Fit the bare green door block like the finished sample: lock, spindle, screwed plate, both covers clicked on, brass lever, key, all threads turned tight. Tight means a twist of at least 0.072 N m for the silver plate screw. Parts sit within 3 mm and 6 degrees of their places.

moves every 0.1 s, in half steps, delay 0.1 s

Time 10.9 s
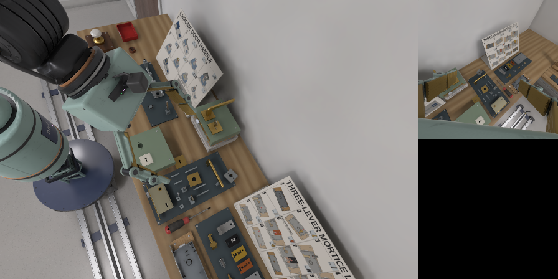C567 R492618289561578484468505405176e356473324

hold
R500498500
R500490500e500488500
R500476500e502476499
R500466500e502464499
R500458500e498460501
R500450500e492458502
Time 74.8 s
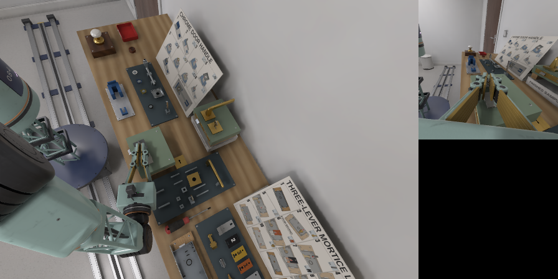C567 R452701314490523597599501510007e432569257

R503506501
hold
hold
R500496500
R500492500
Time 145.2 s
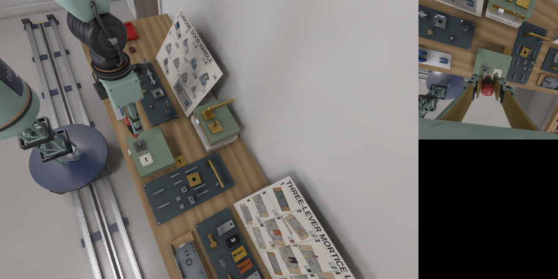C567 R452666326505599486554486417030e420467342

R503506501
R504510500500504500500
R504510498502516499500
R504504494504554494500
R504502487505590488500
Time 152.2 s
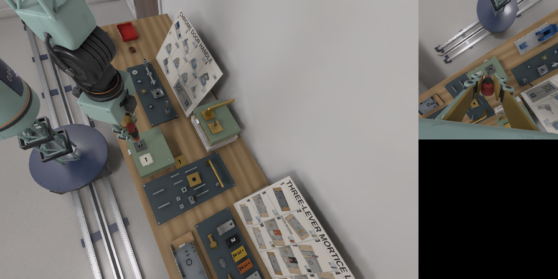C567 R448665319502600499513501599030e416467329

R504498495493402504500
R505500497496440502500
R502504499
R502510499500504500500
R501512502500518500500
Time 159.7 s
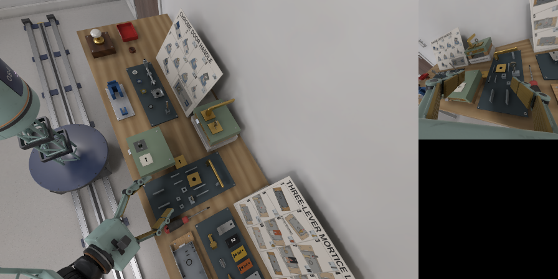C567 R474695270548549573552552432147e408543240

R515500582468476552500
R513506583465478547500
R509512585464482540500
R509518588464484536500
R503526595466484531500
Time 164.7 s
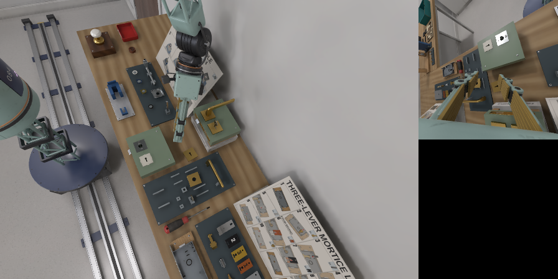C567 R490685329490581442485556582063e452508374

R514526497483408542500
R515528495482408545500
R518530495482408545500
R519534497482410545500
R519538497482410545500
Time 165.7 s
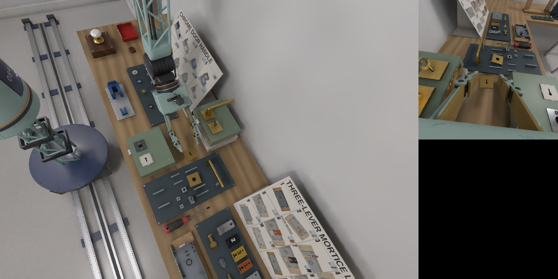C567 R500706325535572440413502451063e461527375

hold
R500498500
hold
hold
hold
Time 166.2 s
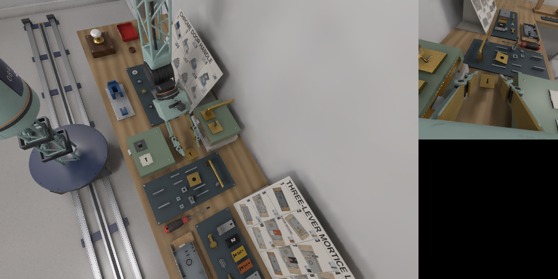C567 R501711324537573443416500446063e462531372

R505518493
R510536484
R511540481
R507532487
R504516494
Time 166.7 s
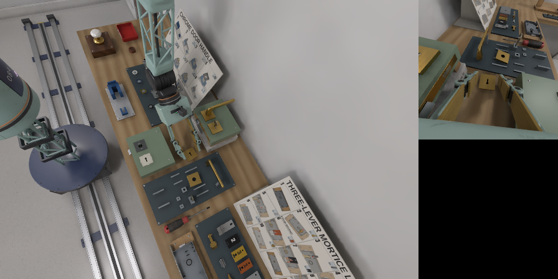C567 R503717321536573442416500446063e464537369

hold
hold
R500500500500500500460
R500502500500500500460
R500500500500500500460
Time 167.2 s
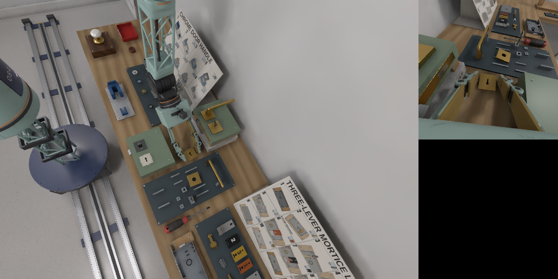C567 R504719320537573443416500446063e465539369

R500498500500500500460
R500500500500500500490
R500500500500500500490
R500500500500500500490
hold
hold
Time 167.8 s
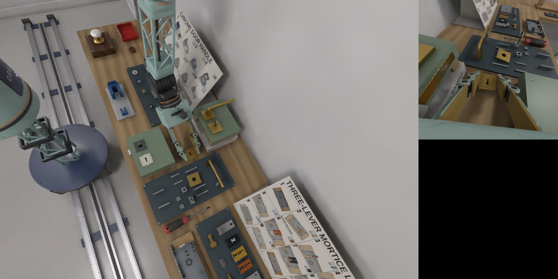C567 R504719320537573443416500446050e465539369

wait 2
R497474499
R489446496
R466420490501504502500
R444408483501506502500
R424410478498508501500
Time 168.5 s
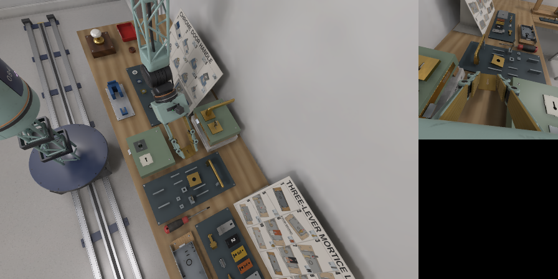C567 R499706319537573443415501447050e462528368

R408422473498510501500
R397442469496512502500
R391458466497512504500
R386486466497510504500
R390516469497510504500
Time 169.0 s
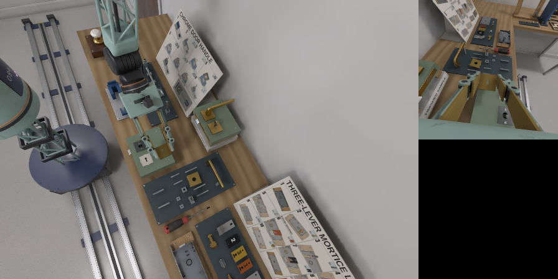C567 R472688312533574441412502453050e453509362

R424546478
R460560487
R484542495
R496514500
hold
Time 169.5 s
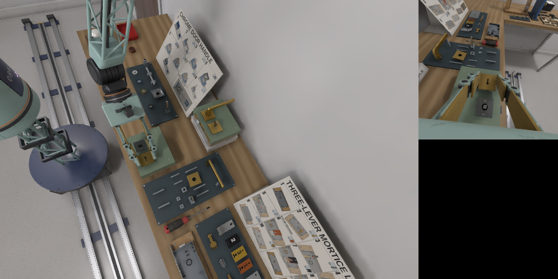C567 R457698307530573439410500456050e459522358

hold
hold
hold
R500510500
R500520500
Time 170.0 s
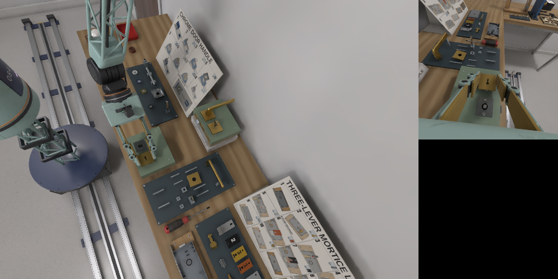C567 R457698307530573439410500456050e459521358

R499520498
R499514498
R501512497
R503516496
hold
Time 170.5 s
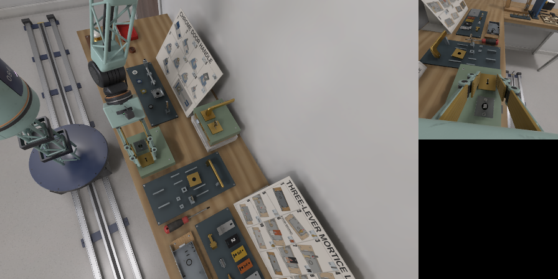C567 R457701307530573438410500456050e461525358

hold
R501508497
R500502500
R500498500
R500496500
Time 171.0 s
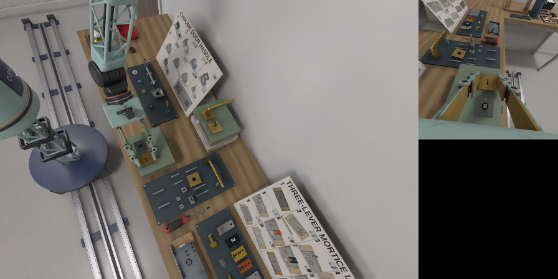C567 R457701307530573439410500456050e460525358

hold
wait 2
R500496500500500500510
R500496500500500500506
hold
hold
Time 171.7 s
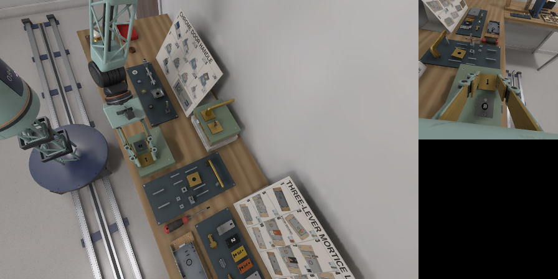C567 R457701307530573439410500456055e460524358

hold
hold
hold
hold
R506476499
R519456497499502498503
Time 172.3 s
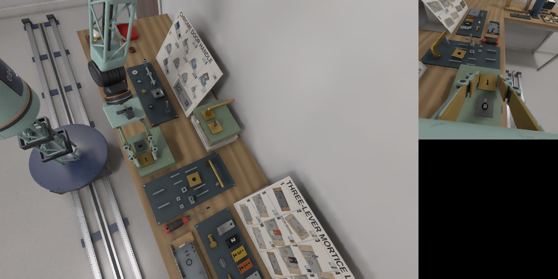C567 R457701307530573439410500456057e460524358

R550458493498504496503
R585478486498504492503
R605496481497506490500
R605506481497508486500
R605518481496506484500
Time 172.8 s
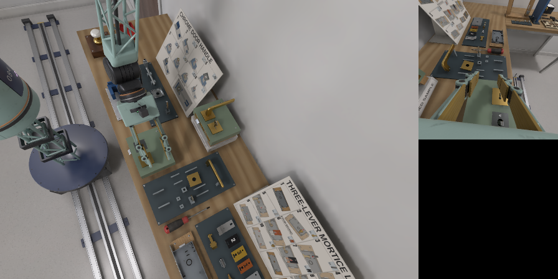C567 R474693304531571437409504459060e456515357

R602526480496506484500
R597536475497504486500
R587546473498502487500
R561550474
R533544477
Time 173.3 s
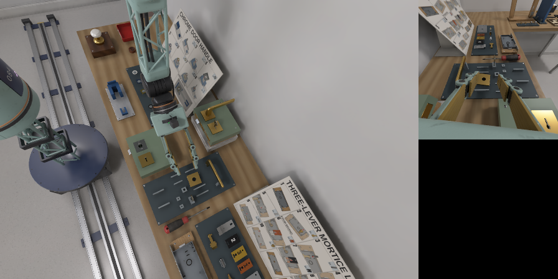C567 R500702298533566433407513466060e461528355

R513526486500496496500
R504512494
hold
hold
R504518494
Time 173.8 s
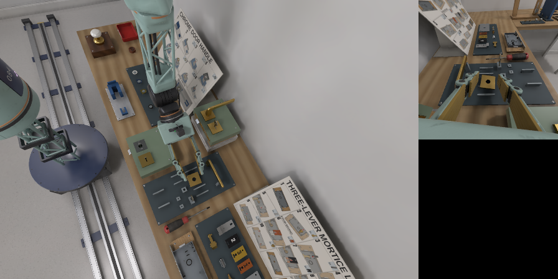C567 R505708295536565433407515465060e464535352

R506532486
R509536482
R508530485
R504516491
hold
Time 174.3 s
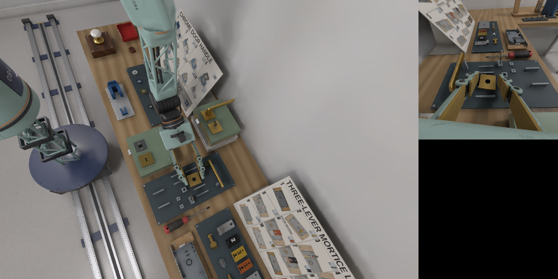C567 R507715291536565433407515465060e466542349

R500500500
R500502500500500500460
R500502500500500500460
R500500500500500500460
R500498500500500500460
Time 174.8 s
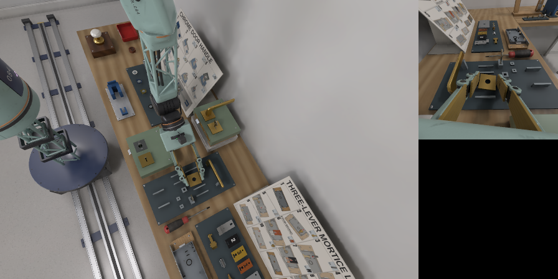C567 R507716291536565433408515465051e466543348

R500500500500500500490
R500500500500500500490
R500500500500500500490
hold
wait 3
R504480500499500498500
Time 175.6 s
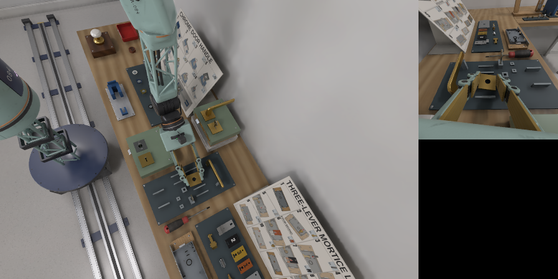C567 R507715291536565433407515465050e466543348

R509458504
R501434524500500496500
R482424545500500496500
R455434561496498497500
R431452567496498502500
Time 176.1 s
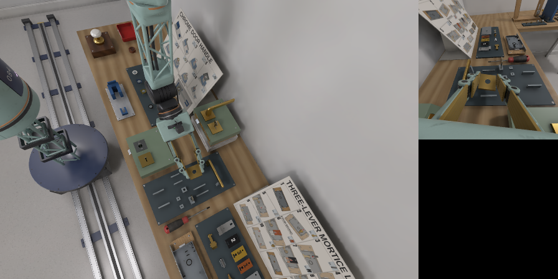C567 R505701298539564434409518464050e462531353

R417464567496500505500
R410468561495500507500
R406474557495500507500
R402478550496500509500
R397480545496500509500
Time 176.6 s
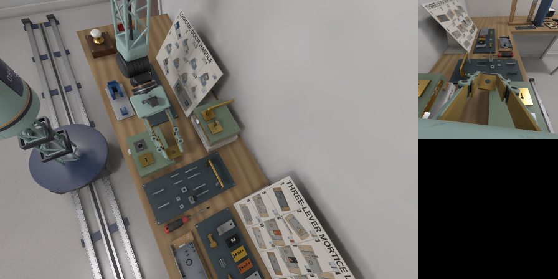C567 R481691315539563433409514460050e458521370

R395484540495500512500
R393490532493500513500
R396500524494500514500
R420520511493500513500
R452538502495502512500
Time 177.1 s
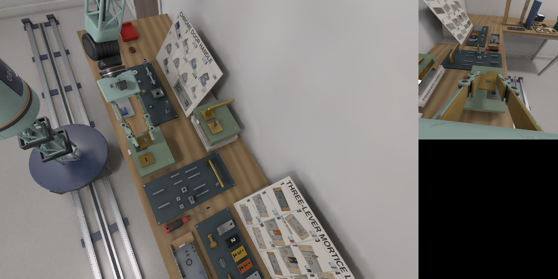C567 R454689324536564432410505456050e457520386

R479532497
hold
hold
hold
R499516498
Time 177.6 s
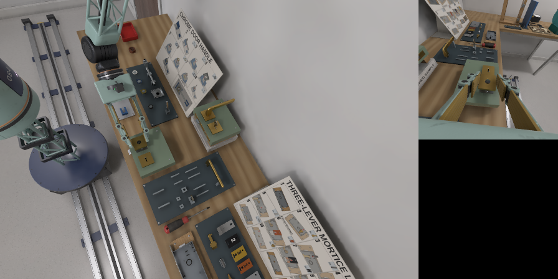C567 R449693324533564431409500458050e459527389

R497530499
R500532500
R501524502
R500516500
R500510500501500502510
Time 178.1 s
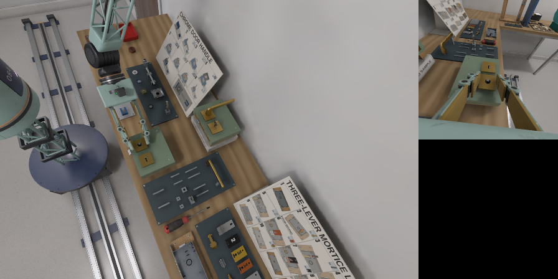C567 R449700324533564430409500458050e461535390

R500502500500500500507
hold
hold
hold
R500492500
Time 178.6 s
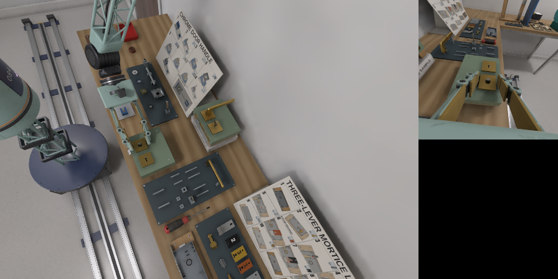C567 R449701324533564430409500458058e462536390

R500486500
R500488500
R500496500
R500500500
R500500500500500500480
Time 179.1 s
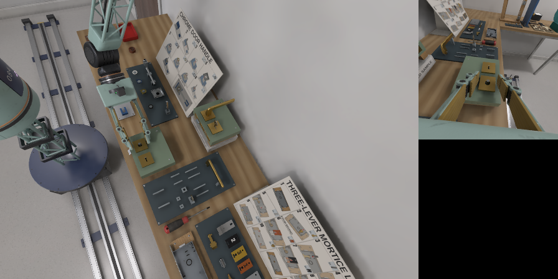C567 R449699324533564431409500458058e461533389

hold
R500500500
hold
hold
R502508499
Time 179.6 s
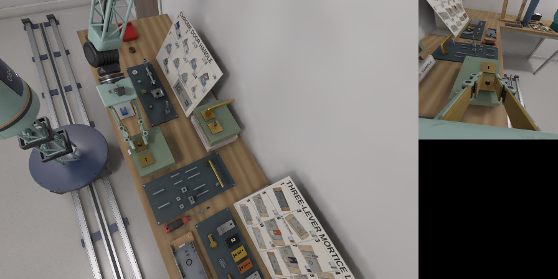C567 R449698324533564431409500458038e461533389

R501514497
R502520495
R503526492
R503526492
hold
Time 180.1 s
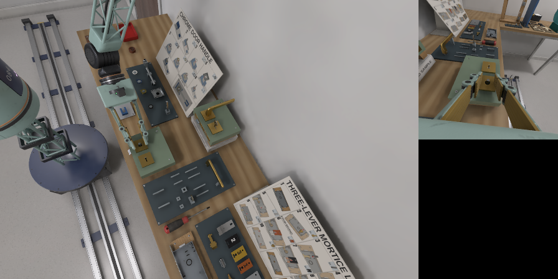C567 R449700324533563430409500458038e462536390

hold
R502510495
R500498500
R500496500
R499496498503500501520
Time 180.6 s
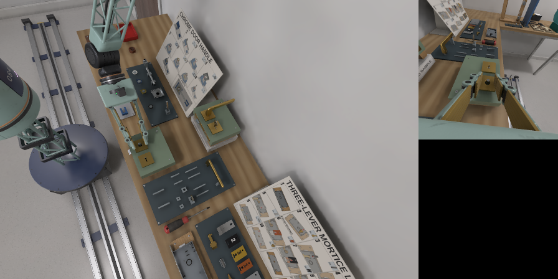C567 R449699324533564430409500458038e461535390

hold
R500498500500500500500
hold
hold
hold
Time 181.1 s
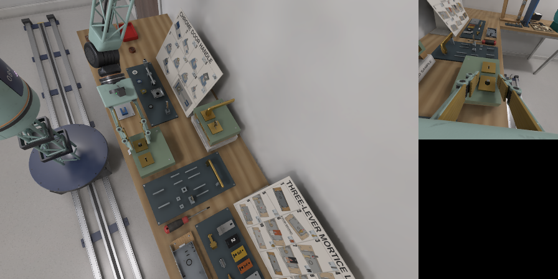C567 R449699324532564431409500458058e461533389

R498502501
R498508501
R500514500
R502512499
hold
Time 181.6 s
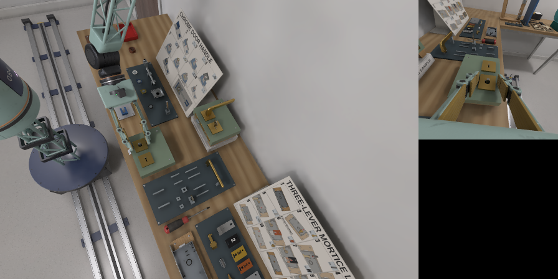C567 R449701324532564431409500458058e462535389

hold
R500500500500500500460
R500500500500500500460
R500500500500500500460
R498500501500500500460
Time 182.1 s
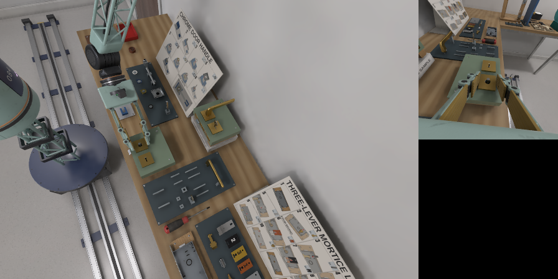C567 R449701324532564431409500458051e462536389

R498500501500500500490
R498498501500500500490
R498496501500500500490
hold
hold
hold
R498494501500500500510
R498494501500500500507
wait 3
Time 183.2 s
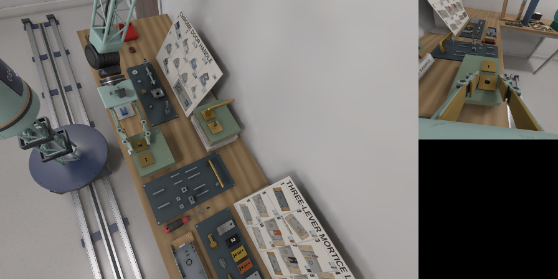C567 R449700324533564431409500458058e462535389

R502502499
hold
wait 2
R496472511500500500476
R502446521
R536438518
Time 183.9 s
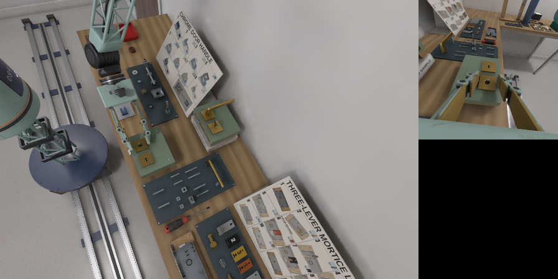C567 R449698324533564431409500458056e461533390

R579448500
R606466484
R615478480
R620490475
R616496472501496497500
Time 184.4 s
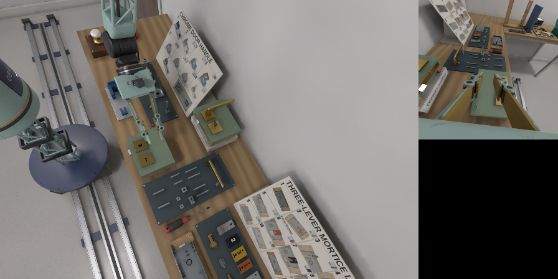C567 R470686324531564430409499458034e454514385

R615502471
R617506470
R615512466
R612518465
R609526463501494497500
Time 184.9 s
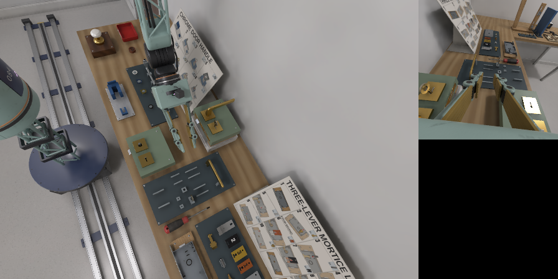C567 R502687316531565430409499458034e456516373

R601536460
R574546460
R544548467
R517530480
R504512494
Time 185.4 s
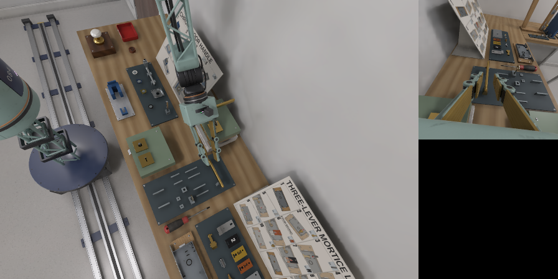C567 R525697306531565431409498458034e462529364

hold
R497502499499498498500
hold
hold
R504516491
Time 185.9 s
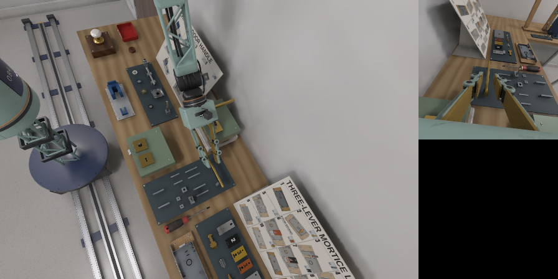C567 R525698305533564431410500456034e463531363

R507532483
R508538480
R506530486
R505516493
hold
